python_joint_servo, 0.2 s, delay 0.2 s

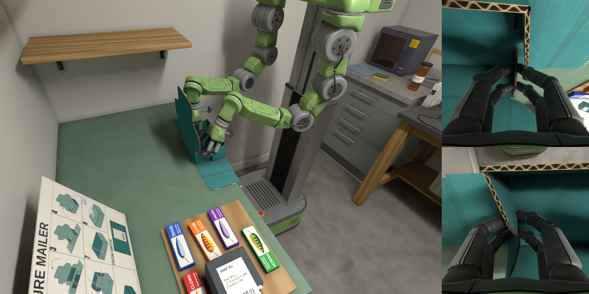R joints -12 -6 43 67 132 131 57, 493 -111 838, 1 0 -100, 4 100 0, 0, tips 18 -6 146, 18 8 146, -18 7 145, -18 -8 146. L joints -18 -14 32 95 22 -100 -43, 529 92 876, 50 0 -86, 1 100 0, 0, tips 18 7 146, 18 -6 146, -18 -7 146, -18 6 146. Torso joints 740. Base. Camera 830 804 1550, -37 -68 -64, -89 44 4
right.servo_j([-0.210, -0.103, 0.755, 1.175, 2.310, 2.281, 0.994])
right.gripper.move(0.000)
right.move_thumb(0.018, -0.006, 0.146)
right.move_index(0.018, 0.008, 0.146)
right.move_middle(-0.018, 0.007, 0.145)
right.move_ring(-0.018, -0.008, 0.146)
left.servo_j([-0.313, -0.253, 0.551, 1.654, 0.381, -1.737, -0.755])
left.gripper.move(0.000)
left.move_thumb(0.018, 0.007, 0.146)
left.move_index(0.018, -0.006, 0.146)
left.move_middle(-0.018, -0.007, 0.146)
left.move_ring(-0.018, 0.006, 0.146)
torso.move(0.740)
base.move(0.000, 0.000, 0.000)

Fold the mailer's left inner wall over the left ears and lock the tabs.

right.servo_j([-0.214, -0.109, 0.743, 1.168, 2.319, 2.265, 0.966])
right.move_thumb(0.018, 0.006, 0.140)
right.move_index(0.018, -0.010, 0.137)
right.move_middle(-0.018, -0.010, 0.137)
right.move_ring(-0.018, 0.011, 0.137)
left.servo_j([-0.333, -0.273, 0.560, 1.668, 0.359, -1.758, -0.693])
left.gripper.move(0.001)
left.move_thumb(0.018, -0.004, 0.140)
left.move_index(0.018, 0.010, 0.138)
left.move_middle(-0.018, 0.007, 0.138)
left.move_ring(-0.018, -0.008, 0.139)
